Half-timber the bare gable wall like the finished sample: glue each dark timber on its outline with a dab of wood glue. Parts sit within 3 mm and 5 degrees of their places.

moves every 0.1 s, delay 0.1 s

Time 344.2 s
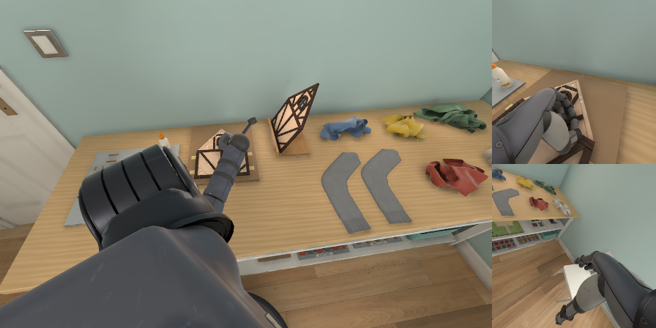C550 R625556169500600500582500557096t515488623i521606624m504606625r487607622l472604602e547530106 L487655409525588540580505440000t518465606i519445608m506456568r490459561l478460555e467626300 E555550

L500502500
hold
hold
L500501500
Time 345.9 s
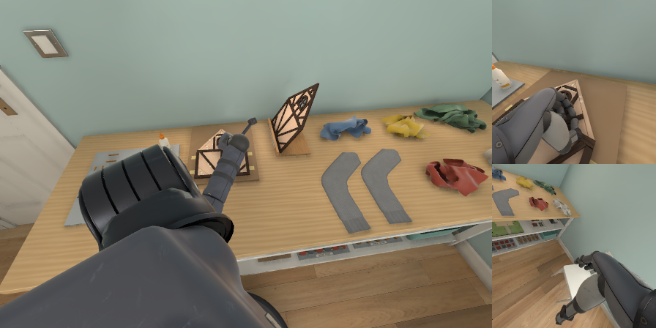C550 R625556169500600500582500557096t515488623i521606624m504606625r487607622l472604602e547530106 L488655409525588539578505438000t519464606i519444608m506456568r490459561l478460555e466626299 E555550

L500502500t500499500i500501500
Lt500501500i500499500
L500502499t500503501i500497500
Lt500505500i500496500
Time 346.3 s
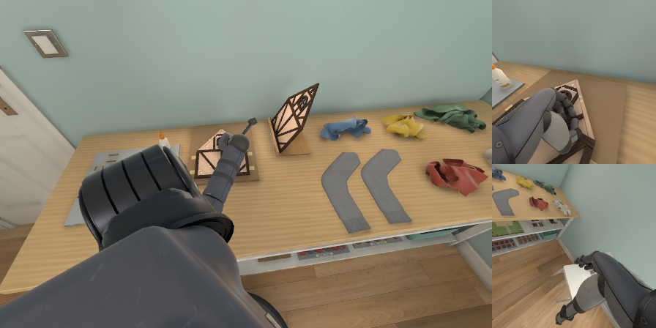C550 R625556169500600500582500557096t515488623i521606624m504606625r487607622l472604602e547530106 L488655409525588540578505438000t519464605i519443608m506456568r490459561l478460555e466626299 E555550

hold
Lt499505501
L501502500
L501501500t499504502
L502498500500501499500
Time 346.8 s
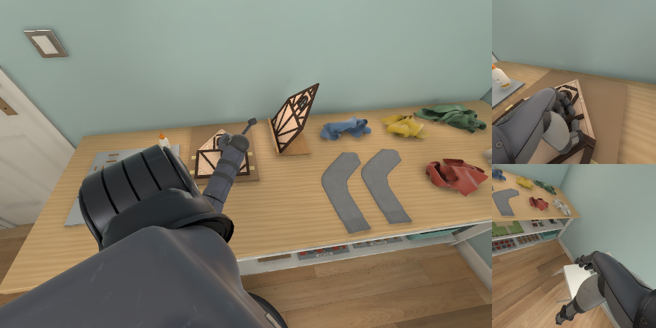C550 R625556169500600500582500557096t515488623i521606624m504606625r487607622l472604602e547530106 L488655409525588540578505438004t519468605i519440608m506456568r490459561l478460555e466626299 E555550

L504496498499501498500
L507497494497502496500t499502501
L509499492496503495500t499498500i499498500m500500502r500500502l500500501
L505501495m500500503l500500502
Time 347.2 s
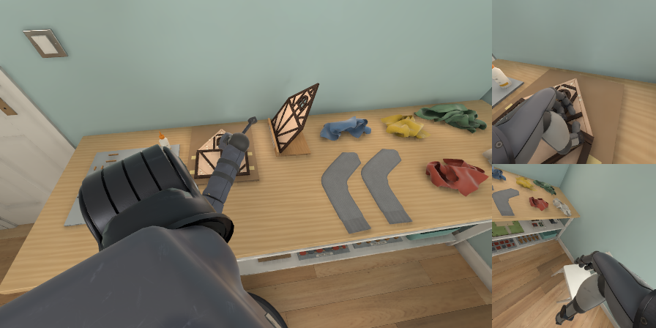C550 R625556169500600500582500557096t515488623i521606624m504606625r487607622l472604602e547530106 L491654406531588535577499436007t518470607i519440608m506456569r490459561l478460555e467627298 E555550

L501502499t499497499m500500504
L500505500i500499499m500500502r500500502l500500502
L500505500t500499500m500500502r500500502
L500505500
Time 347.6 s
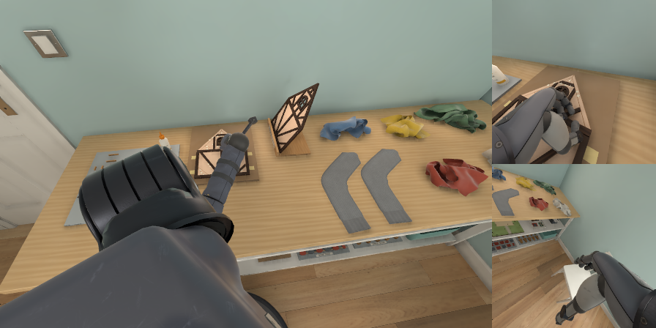C550 R625556169500600500582500557096t515488623i521606624m504606625r487607622l472604602e547530106 L491654406532588535576498435005t518468606i518439607m506457572r490459563l478460557e467627298 E555550

Lr500501501l501501501
Li499500501
hold
L498501500i499499502
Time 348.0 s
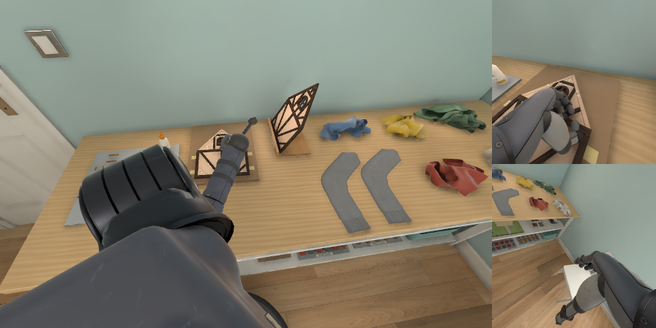C550 R625556169500600500582500557096t515488623i521606624m504606625r487607622l472604602e547530106 L491654406532588535576498435005t518467606i518439607m506457573r490460565l479461559e467627299 E555550

L496492500
L489482499498502501500
L477473494495507502500
L464471488491512503500i500501499m500500501r500500501l500500501e461493507
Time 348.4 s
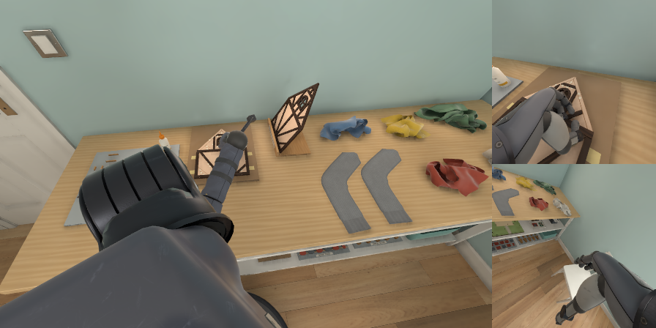C550 R625556169500600500582500557096t515488623i521606624m504606625r487607622l472604602e547530105 L488649405532589532575497434005t518467607i518438609m506457573r490460565l479461559e462626299 E555550

L452475482489515503500e450489503
L444480479489517503500
L441486478492517503500
L440491477494515503500
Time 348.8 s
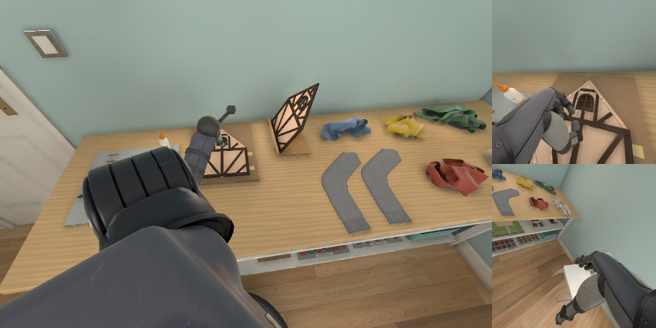C550 R625556169500600500582500557096t515488623i521606624m504606625r487607622l472604602e547530106 L466640397532594511558490419005t518468607i518438608m506457574r490460566l478461560e441621298 E555550

L439495478496514503500
L439499479498514503500
L438503480500514503500
L438507482502513503500
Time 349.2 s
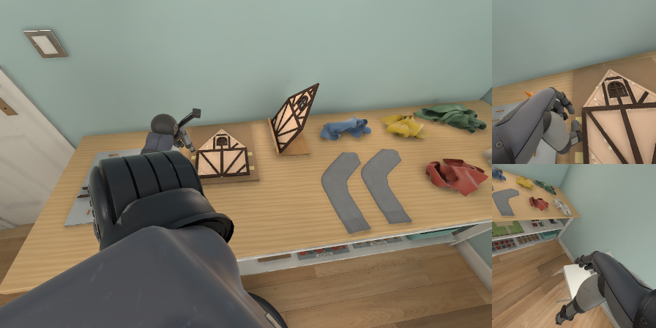C550 R625556169500600500582500557096t515488623i521606624m504606625r487607622l472604602e547530106 L440638387529596500540488409005t518468607i518438608m506457574r490460566l478461560e424614287 E555550

L438512484505513504500
L442517486507513506500
L451522489507512506500
L462524492507510506500
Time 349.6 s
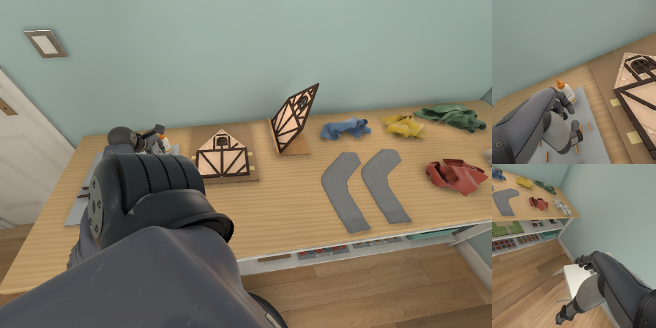C550 R625556169500600500582500557096t515488623i521606624m504606625r487607622l472604602e547530106 L414644381523597502522497402005t518468607i518438608m506457574r490460566l478461560e417609277 E555550

L475524494505506504500
L486518496503503502500
L495509499
hold
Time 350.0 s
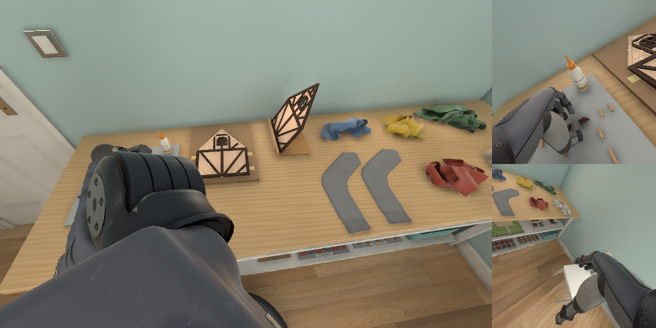C550 R625556169500600500582500557096t515488623i521606624m504606625r487607622l472604602e547530106 L404653378519598507514504401005t518468607i518438608m506457574r490460566l478461560e416608274 E555550

hold
hold
hold
L501502499500500501500
L502504498
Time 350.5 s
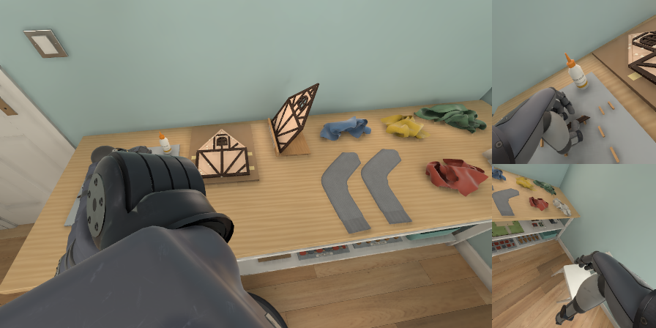C550 R625556169500600500582500557096t515488623i521606624m504606625r487607622l472604602e547530106 L404653378518598507514505401005t518468607i518438608m506457574r490460566l478461560e417609274 E555550

L501506498
L500506499
L500504500
hold
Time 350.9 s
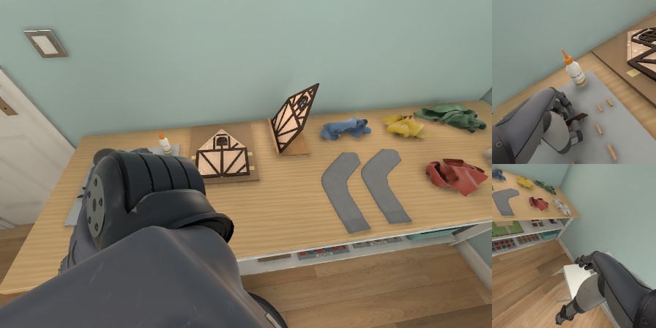C550 R625556169500600500582500557096t515488623i521606624m504606625r487607622l472604602e547530106 L404655378518598507514505401005t518468607i518438608m506457574r490460566l478461560e417609274 E555550

hold
L500500500
Lt500496500i501504500
Li501505500
Lt500496500i501505500
Li500505500
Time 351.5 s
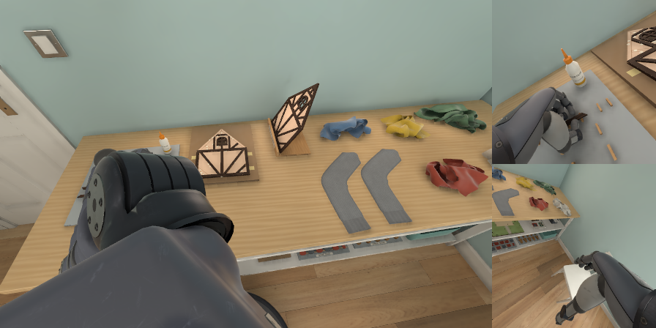C550 R625556169500600500582500557096t515488623i521606624m504606625r487607622l472604602e547530106 L404656378518598507514505401000t518464607i519443608m506457574r490460566l478461560e417609274 E555550

Li500505500
Lt500502499i500501499
Lt500500498i500502498m500500498r500499498l501500498
Li500501498m500500497r500500497
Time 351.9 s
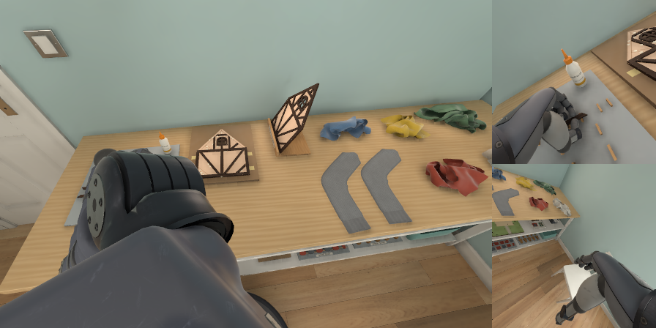C550 R625556169500600500582500557096t515488623i521606624m504606625r487607622l472604602e547530106 L404655378518598507514505401000t518465607i519445608m506457574r490460566l478461560e417609274 E555550

Lt500498499i500503499m500500497l501500497
Lm500500497r500500497
Ll500499498
L500499500m500500498r500499498
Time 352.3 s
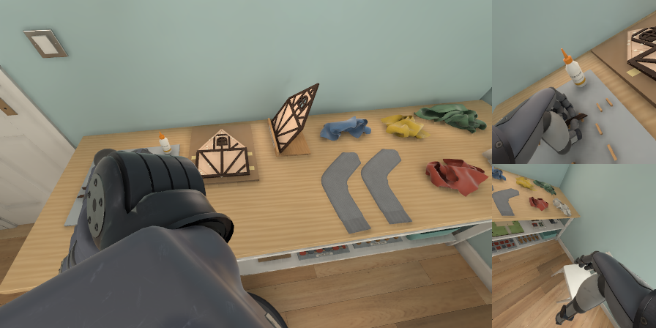C550 R625556169500600500582500557096t515488623i521606624m504606625r487607622l472604602e547530106 L404655378518598507514505401000t518465606i519445608m506457570r490460562l479461556e417609274 E555550

L500493499t500497499
L500487497500502500500l500500499
L501486494499513502500
L503487492498525503500
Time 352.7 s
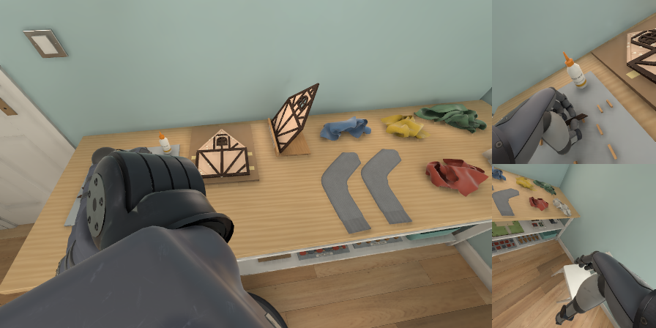C550 R625556169500600500582500557096t515488623i521606624m504606625r487607622l472604602e547530106 L404652377517598506510505401000t517465606i519445608m506457569r490459561l479460555e415607273 E555550

L503490492497532504500
L504492493496534504500
L506495493496535504500
L507496493495536503500
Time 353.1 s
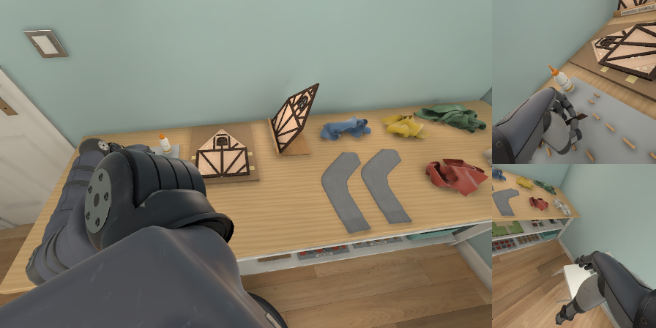C550 R625556169500600500582500557096t515488623i521606624m504606625r487607622l472604602e547530106 L406648373511599495464499407000t517465606i519445608m506457569r490459561l479460555e406598279 E555550

L508497493494536503500
L508497493494536502500
L508498493494535502500
L508498494494535502500
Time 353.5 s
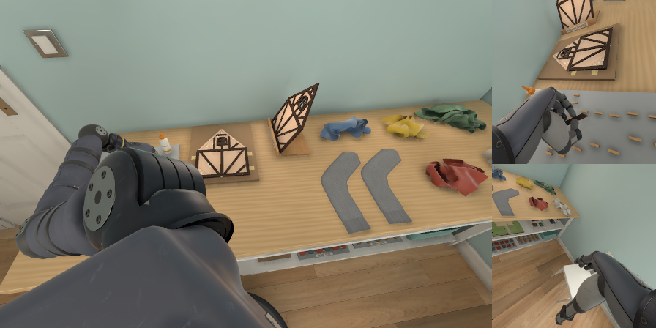C550 R625556169500600500582500557096t515488623i521606624m504606625r487607622l472604602e547530106 L409647369500598482417489445000t517465606i519445608m506457569r490459561l479460555e402590291 E555550

L509499494493536501500
L510499494493535500500
L511500495493535500500
L510500496493533500500
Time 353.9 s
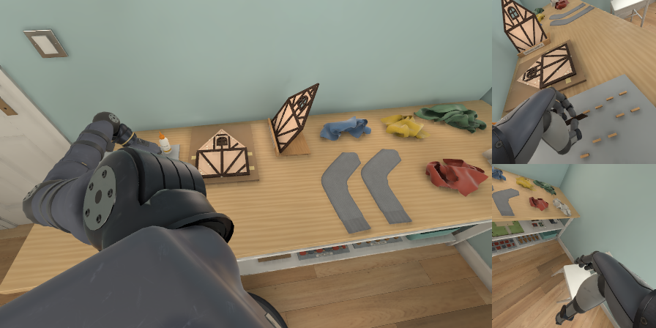C550 R625556169500600500582500557096t515488623i521606624m504606625r487607622l472604602e547530106 L412646366489596476402486489000t517465606i519445608m506457569r490459561l479460555e403585304 E555550

L506499498496520499500
L502499499499507499500
hold
hold
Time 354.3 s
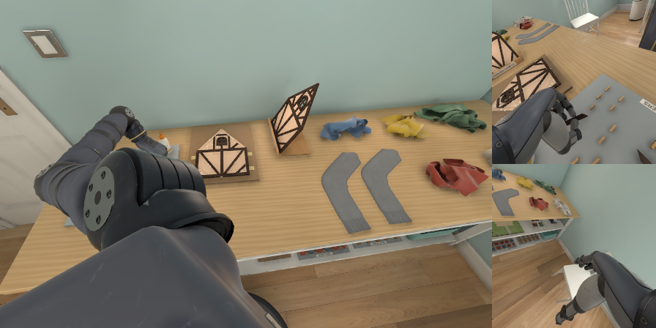C550 R625556169500600500582500557096t515488623i521606624m504606625r487607622l472604602e547530106 L414646365483595475402486515000t517465606i519445608m506457569r490459561l479460555e404583309 E555550

B500500499
B500500489
B500500471
R500500499 L501500500 B500500454
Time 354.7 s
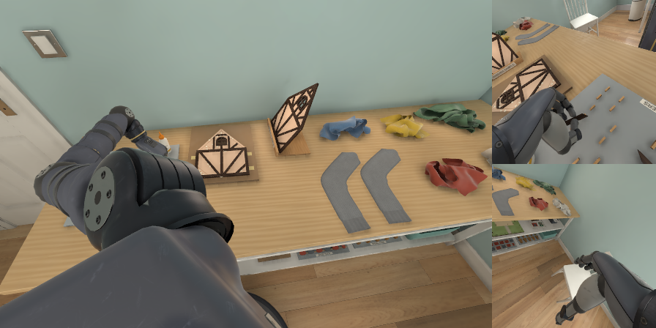C550 R625556169500600500582500557096t515488623i521606624m504606625r487607622l472604602e545530105 L414646365483595475402487515000t517465606i519445608m506457569r490459561l479460555e405583310 E555550

R500500498 L501500500 B500500448
R500500498 B500500453
B500500467
hold
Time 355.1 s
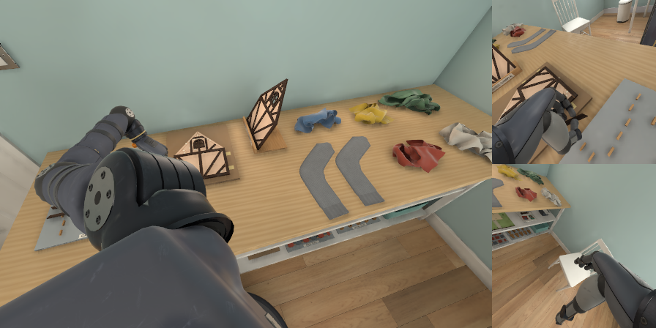C550 R625556168500600500582500557096t515488623i521606624m504606625r487607622l472604602e545530105 L414646366483595475402486515000t517465606i519445608m506457569r490459561l479460555e405583310 E555550

R500500502 L498500500
R500500502
hold
hold
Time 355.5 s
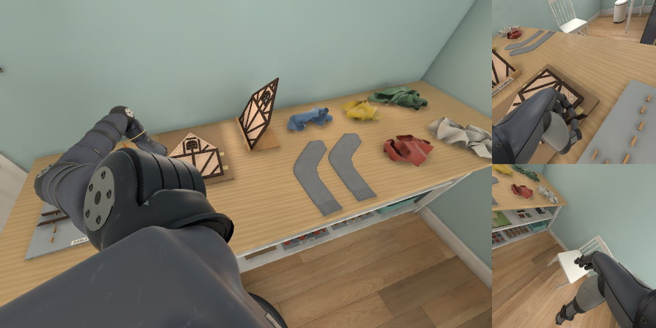C550 R625556169500600500582500557096t515488623i521606624m504606625r487607622l472604602e547530106 L414646365483595475402486515000t517465606i519445608m506457569r490459561l479460555e404583309 E555550

L501500499500502500500
L505500498497515499500
L509500497494529498500
L512501497494536498500
